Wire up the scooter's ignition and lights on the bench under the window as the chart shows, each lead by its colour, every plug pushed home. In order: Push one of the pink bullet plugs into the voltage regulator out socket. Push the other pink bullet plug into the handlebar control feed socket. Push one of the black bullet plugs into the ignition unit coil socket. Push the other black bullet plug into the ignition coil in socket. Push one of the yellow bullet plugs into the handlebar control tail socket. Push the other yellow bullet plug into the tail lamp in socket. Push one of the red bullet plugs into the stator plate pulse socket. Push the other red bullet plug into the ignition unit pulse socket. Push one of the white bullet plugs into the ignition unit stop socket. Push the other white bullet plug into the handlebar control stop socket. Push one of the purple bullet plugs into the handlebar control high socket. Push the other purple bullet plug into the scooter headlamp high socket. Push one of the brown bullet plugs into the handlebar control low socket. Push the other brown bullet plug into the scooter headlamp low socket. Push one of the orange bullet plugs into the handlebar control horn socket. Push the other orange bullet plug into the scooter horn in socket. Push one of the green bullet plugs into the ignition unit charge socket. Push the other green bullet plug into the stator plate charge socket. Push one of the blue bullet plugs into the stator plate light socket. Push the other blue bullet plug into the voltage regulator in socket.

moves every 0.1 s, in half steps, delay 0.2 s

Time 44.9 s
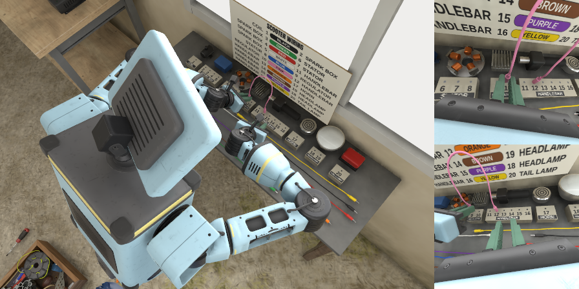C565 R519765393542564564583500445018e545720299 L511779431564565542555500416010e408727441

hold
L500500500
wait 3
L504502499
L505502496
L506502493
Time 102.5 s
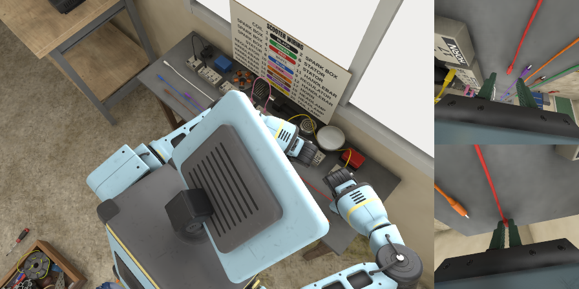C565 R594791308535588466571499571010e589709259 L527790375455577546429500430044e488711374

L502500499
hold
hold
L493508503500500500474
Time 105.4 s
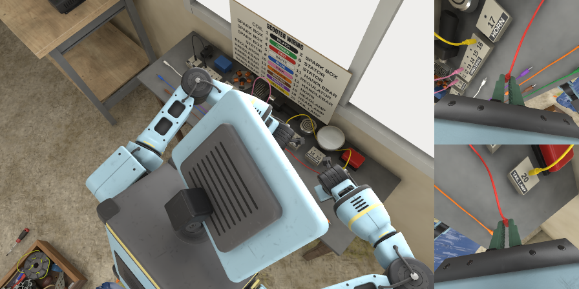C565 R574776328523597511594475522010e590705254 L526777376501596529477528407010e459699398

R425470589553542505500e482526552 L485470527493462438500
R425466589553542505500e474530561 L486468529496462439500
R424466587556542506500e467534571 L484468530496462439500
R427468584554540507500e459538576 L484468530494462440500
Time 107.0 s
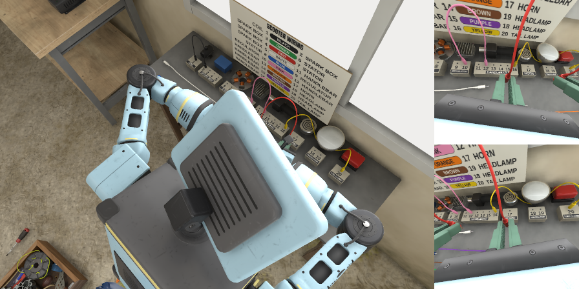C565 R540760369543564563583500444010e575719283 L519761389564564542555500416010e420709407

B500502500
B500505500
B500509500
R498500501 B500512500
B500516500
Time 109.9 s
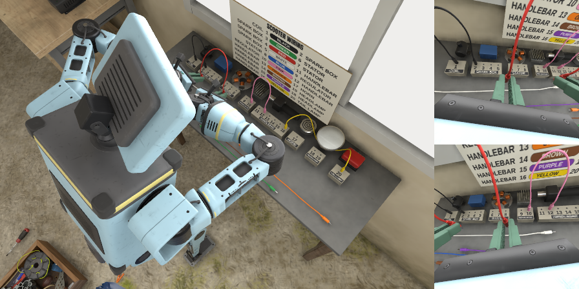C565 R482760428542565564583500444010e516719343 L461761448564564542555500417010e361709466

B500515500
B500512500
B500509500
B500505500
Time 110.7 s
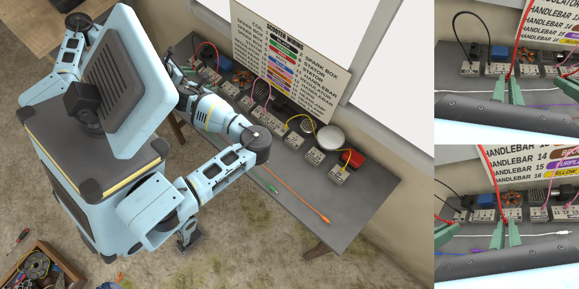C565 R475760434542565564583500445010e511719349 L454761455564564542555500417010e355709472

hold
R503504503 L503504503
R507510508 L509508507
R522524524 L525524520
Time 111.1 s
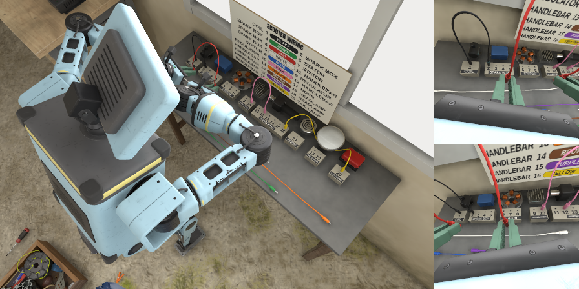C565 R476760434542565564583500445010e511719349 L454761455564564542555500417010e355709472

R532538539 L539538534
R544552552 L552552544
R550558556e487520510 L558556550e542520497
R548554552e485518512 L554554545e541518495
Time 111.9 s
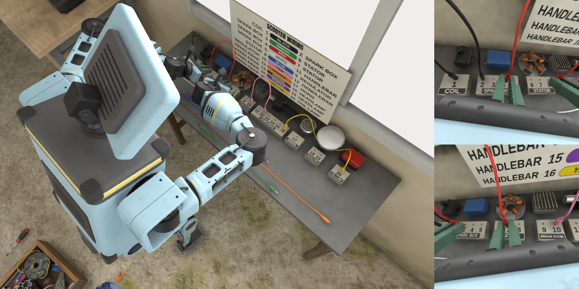C565 R490778451542565563583500444010e506726352 L472778469564565542555500417010e368717470

hold
hold
hold
hold
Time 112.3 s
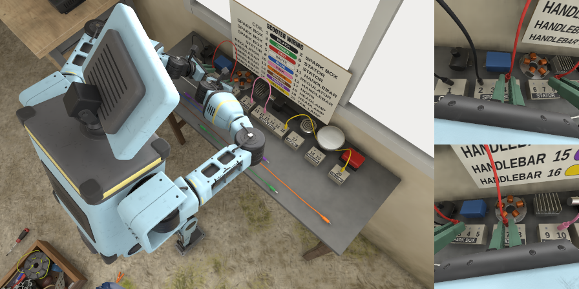C565 R491778452542564564583500444010e506727352 L473779470564565542555500416010e369717470

R500502500 L500502500
R498504501 L500504500
R496504501499500498500 L500506500
R496504501 L500506500
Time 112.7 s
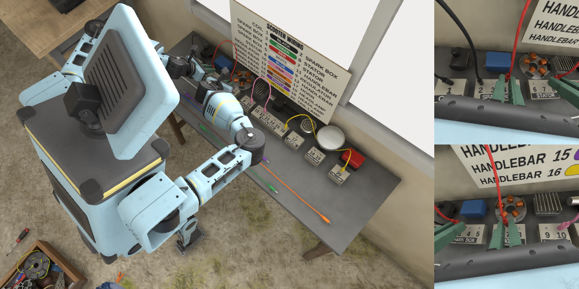C565 R491779452542565564583500444010e506727352 L473779470564565542555500416010e369717470

R498506501 L500508500
R500508500 L500510500
R500510500 L500510500
R500510500 L501510502
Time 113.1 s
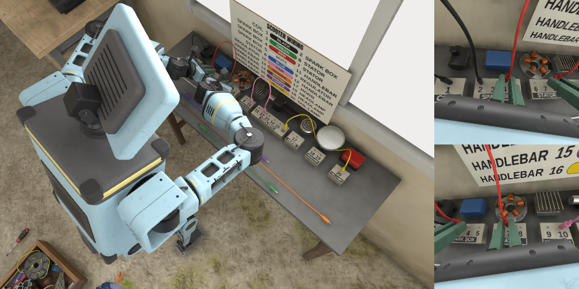C565 R490780452543564563583500444010e505728352 L473781470564565542555500416010e369719470

R500512500 L500510500
R500512500 L500512500
R500512500 L500512500
R499514498 L500514500
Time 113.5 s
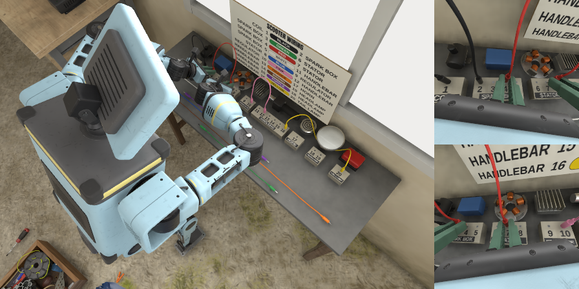C565 R491782452543564564583500444010e505729352 L473783470564564542555500416010e369720470

R499514498 L500514500
R497514499 L500514500
R497516499 L500518500
R497520499 L500522500
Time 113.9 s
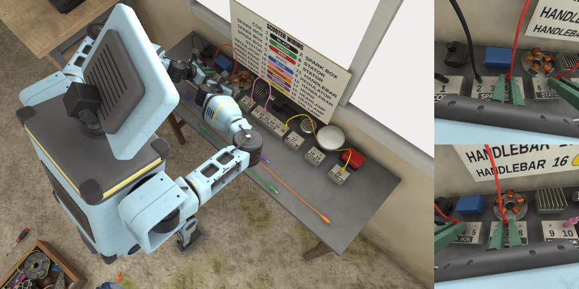C565 R491784452543563564583500444010e504730352 L473784470564564542555500416010e369721469

R499520498 L500522500
hold
R500498500498500501500 L500502500499500503500
hold
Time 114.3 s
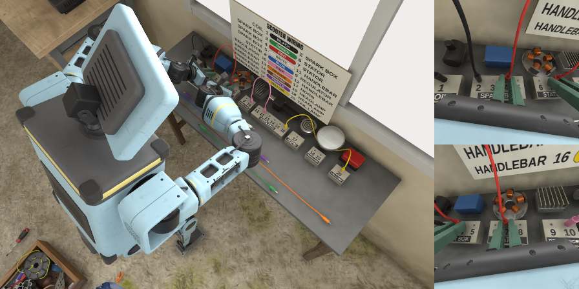C565 R491785452543563564583500444010e504731352 L473786470565563542555500416010e369722469

hold
hold
hold
hold
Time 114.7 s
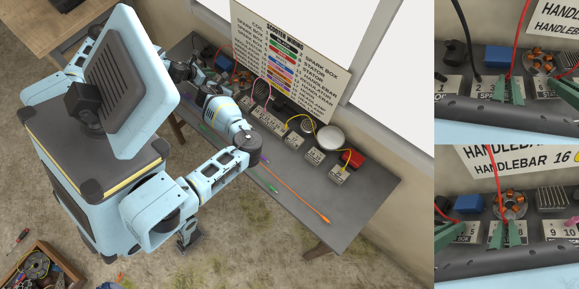C565 R491785452543564564583500444010e504731352 L473786470564564542555500416010e369722469

R499500498499500503514 L500502500498500501514
R499500498499500503508 L500502500498500501508
R499500498500500500500
hold
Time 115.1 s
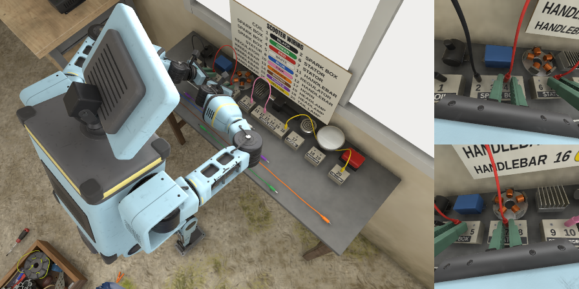C565 R491785452542565564583500444023e504731352 L473786470564564542555500416020e369722469

R499500498 L497500499
R497498497 L497498497
R493490488 L489490494
R484476476 L477476485
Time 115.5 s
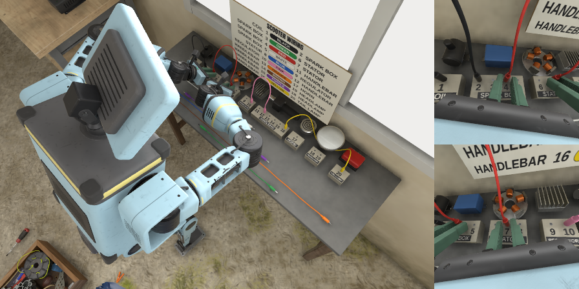C565 R490785452543564564583500444018e504731352 L473786470564564542555500416018e369722469

R475460463 L461460472
R465446447e523474482 L446446461
R461442438496498501526e526468484 L437442460501502504526
R462444435491494499500e524464484 L433446466501506508500e448458505
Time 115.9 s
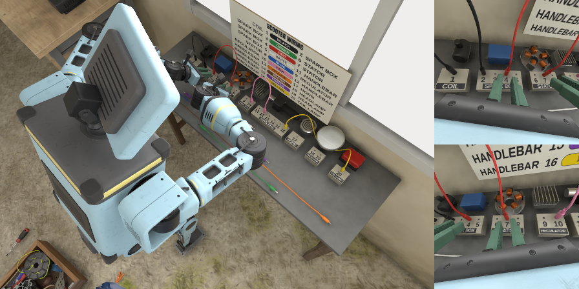C565 R485777444543564564583500444018e508728349 L465778465564564542555500416018e362719471

R476462438478488498500 L431464482500514522500
R494480445463478497500 L433482505502524538500
R509504447449470496500 L434504519502530551500
R518512448442464495500 L436512529505536556500
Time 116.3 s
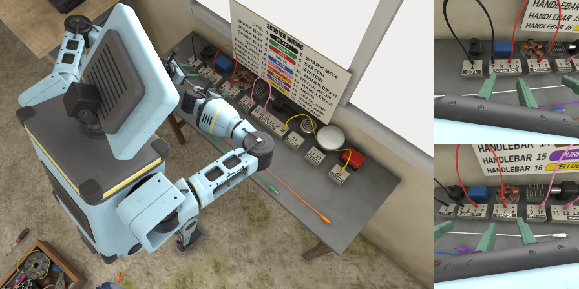C565 R480768430538573557588491454044e513720345 L450769461557573537545509411044e350709472

R521514449440462495500 L434516534504538561500
R521514449438462496500 L433514537505538562500
R520514447438462494500 L431512538505538562500e513464499
R522512446440462493500 L430512540504538561500e521466498
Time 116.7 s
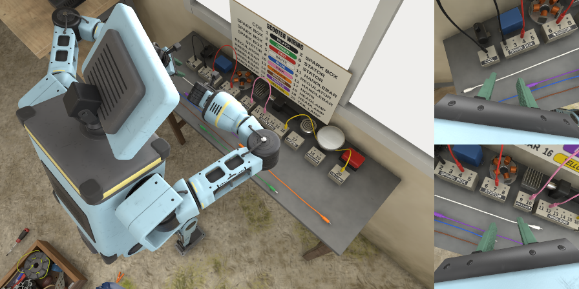C565 R484771419529591530596474487044e516711343 L436772468531591529512527404044e348700471

R524510446440464495500 L430510540504538561500e523476499
R525506448440464495500 L432508539505538562500e526482501
R525508448438462494500 L432510539505538562500e532486500
R527504449440462493500 L433506543506536560500e530498501
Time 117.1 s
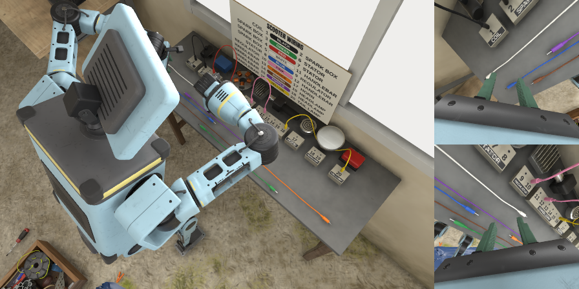C565 R489774408529596496593473526044e514707346 L421775476496596529472527408044e352695471

R528512457444466494500 L441512542505534558500e531514503
R532518472451468495500e473492534 L456520543505532552500
R537528496460474496500e463492542 L484528543505526541500
R544544519469480497500e457518545 L507544540503520531500e560536500
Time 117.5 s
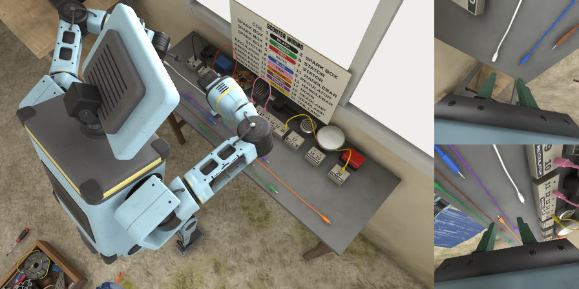C565 R495776399538586466581488558044e509705353 L409777486467586538441512420044e358696471

R544552530477486496500 L523550538503514525500e561552498
R540546532483488496500 L526546533503510518500
R529534525489492498500 L519534522502508512500
R515518516496496500500 L511518511
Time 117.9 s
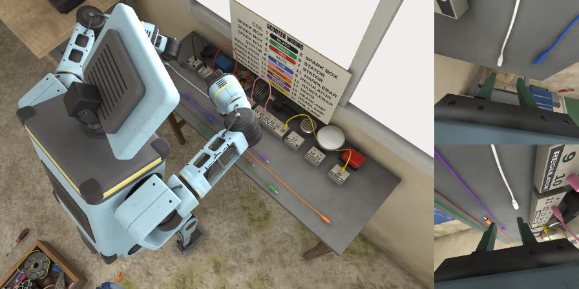C565 R504785404544577455573498568044e500711362 L413787494455578544431501428044e371704471

R505508507499498498500 L504506505
hold
L500502500500502500500
hold
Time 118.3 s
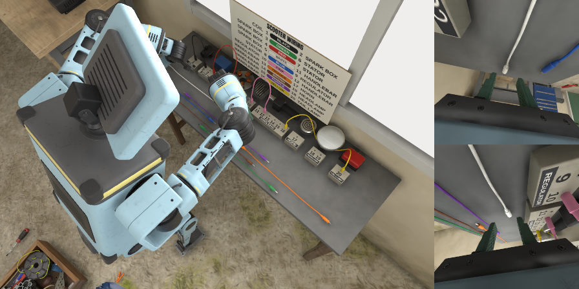C565 R506788406545576453572500570044e497714364 L414790495454576546429500429044e374706470

L500500500
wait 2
R511506500501486502474 L501506508500498500474
R520512501501476502500 L501512514
R515516501500482500500 L502516510
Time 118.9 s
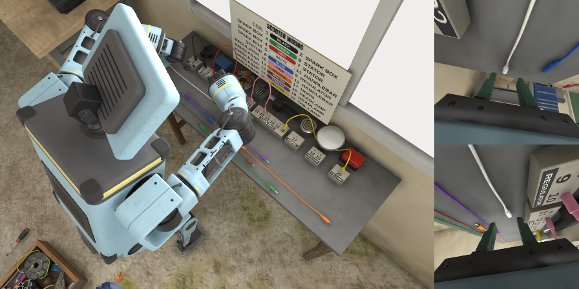C565 R506788406546576454571500570043e498714363 L414790495455576546429500430042e374706470

R504518500 L501516504
R500518500 L501516502
R500516500 L500516500
R500514500 L500516500
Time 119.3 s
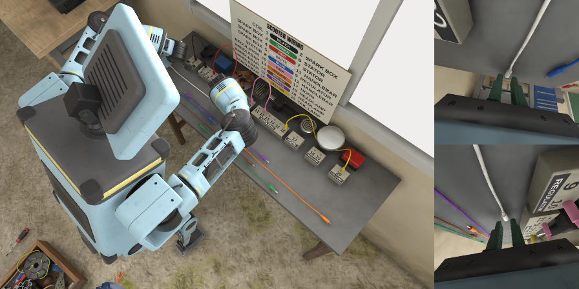C565 R509791406550576459563500578018e499715362 L415793497454576545429500429018e375708470

R500512500 L500512500
R500508500 L500508500
R500504500500500500482 L500508500500502500483
hold
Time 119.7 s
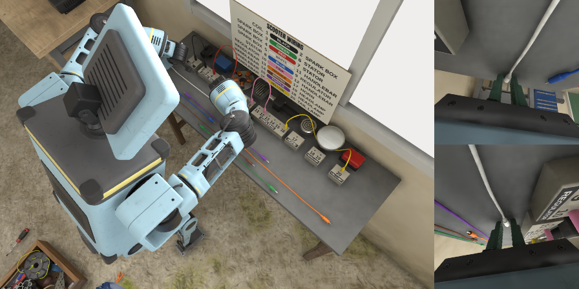C565 R509794406550576459563500578018e498717363 L414795497454576546429500429017e376710470

R501504502
hold
hold
R501502502503500501500 L497506497497498499500
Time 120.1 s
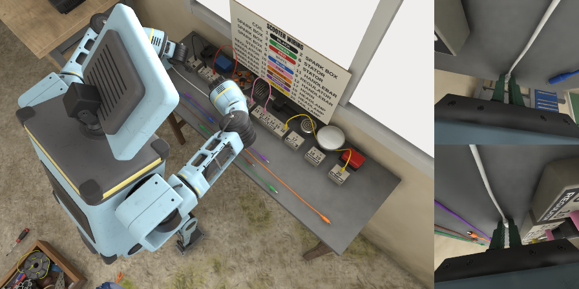C565 R509794406550576459563500577010e498717363 L415795497454576547429501430009e376710470

R496496500505502502500 L498500494498496494500
R483480496514508503500 L496484484497492486500
R471460492522516502500e530460478 L496464474496486478500
R460446492530522506500e536450471 L498448467497480469500
R453444495537526507500 L501444463496476463500
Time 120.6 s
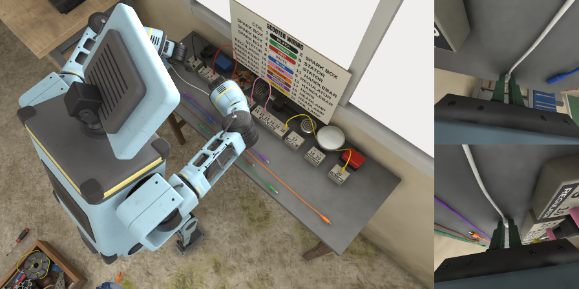C565 R506792405548580463566495575010e502712359 L414793495458579544432504427009e370707471

R457452504544530509500 L508454465496472457500
R464460518549534509500 L520462469494468451500e434482500
R469470529553538509500 L528470474494466446500e435490497
R471474535555538509500 L532474477494464445500e434498496
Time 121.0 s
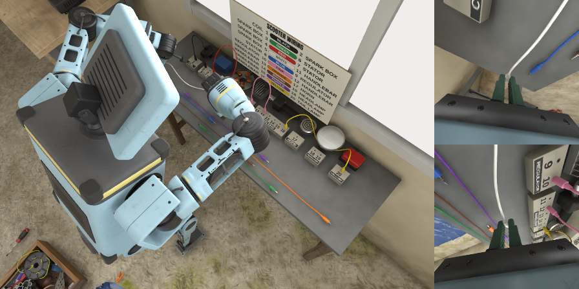C565 R497780405538590480580479556010e510704351 L415782488476591535451520415009e355702472

R471476537556540511500 L533476479494464445500
R472474539556538511500 L533474481495466444500
R475472540557538510500 L533472481495464444500
R476474537557540508500 L533472481495464444500
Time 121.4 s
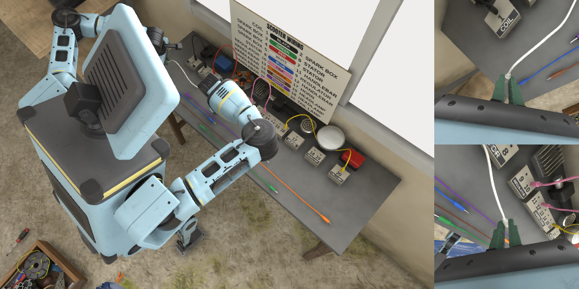C565 R491774413530595508593469519010e515704344 L422776483507596528485528405010e342702471

R476472537557540508500e508512486 L531472481495464442500
R476470537557538508500e503516492 L531470481495464442500
R478468537557538510500e499524498 L530468484495464444500
R479472534555538509500 L528470485496466446500
